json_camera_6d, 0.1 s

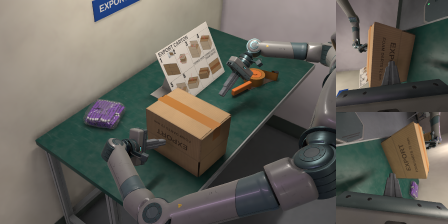R 250 -85 1743, -58 82 -4, -70 -52 -49, 0. L -25 118 1480, 61 -5 79, -10 98 14, 0. Base. Camera 1204, 0 -77 -64
{"right": {"position": [0.250, -0.085, 1.743], "rotation": [0.422, 0.253, -0.871, -0.699, -0.521, -0.490], "gripper": 0.000}, "left": {"position": [-0.025, 0.118, 1.480], "rotation": [0.786, 0.165, -0.595, -0.100, 0.985, 0.141], "gripper": 0.000}, "base": [0.000, 0.000, 0.000]}

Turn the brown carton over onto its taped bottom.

{"right": {"position": [0.207, -0.052, 1.688], "rotation": [0.650, 0.383, -0.656, -0.463, -0.486, -0.742], "gripper": 0.000}, "left": {"position": [-0.021, 0.115, 1.482], "rotation": [0.788, 0.165, -0.594, -0.099, 0.985, 0.142], "gripper": 0.000}, "base": [0.000, 0.000, 0.000]}
